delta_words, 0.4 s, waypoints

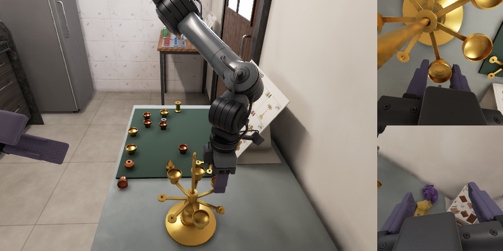R -167 167 212, 98 17 -10, 7 -79 -61, 94. L 94 467 442, 0 100 0, -5 0 100, 39. Base. Camera 597, 2 55 84, 100 -3 0

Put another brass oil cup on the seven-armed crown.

R right 0 tipaway 0 L right 0 tipaway 0 open 11 B500500500
